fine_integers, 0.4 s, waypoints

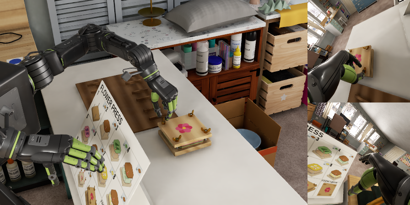R 450 -117 267, 36 21 -91, 78 46 42, 96, tips 15 -12 123, 21 106 124, 4 107 125, -13 107 122, -28 105 102. L 421 395 87, -1 -1 -100, -99 15 0, 8, tips 17 -31 124, 19 -63 125, 7 -44 74, -10 -40 66, -21 -39 59. Base. Camera 918 -630 870, -39 75 -54, 90 44 -4
45008,-11720,26699,14240,24952,5520,9600,1505,-1243,12283,2119,10586,12414,414,10656,12518,-1269,10670,12170,-2800,10473,10195,42111,39500,8730,20477,-23707,26,758,1677,-3060,12409,1933,-6262,12529,652,-4373,7378,-970,-4011,6590,-2148,-3930,5913,0,0,0

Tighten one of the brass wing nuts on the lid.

45055,-11715,26673,14270,24963,5552,9600,1429,-1223,12333,2124,10600,12442,409,10637,12521,-1297,10664,12178,-2871,10506,10188,45289,39694,10220,24475,-19614,-25,1007,1477,-2860,12409,1636,-6422,12528,650,-4372,7386,-975,-4026,6601,-2148,-3932,5985,-5,6,-4
